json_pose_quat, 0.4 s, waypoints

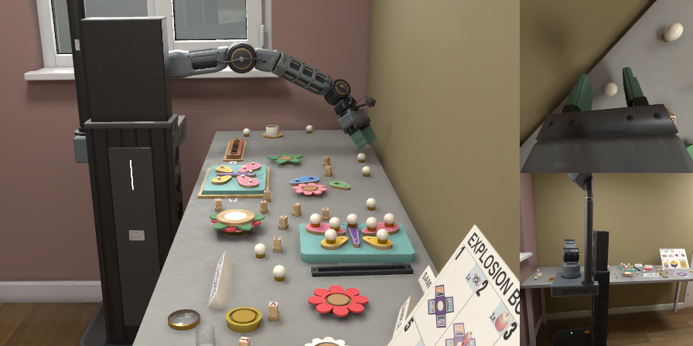R 49 -716 75, -36 -49 -79, -81 59 0, 49. Base. Camera -1972 -454 612, 95 4 -30, 4 -100 -2
{"arm": {"position": [0.049, -0.716, 0.075], "rotation": [0.289, 0.429, -0.843, 0.145], "gripper": 0.049}, "base": [0.000, 0.000, 0.000]}

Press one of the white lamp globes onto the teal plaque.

{"arm": {"position": [0.051, -0.714, 0.070], "rotation": [0.289, 0.428, -0.844, 0.146]}}
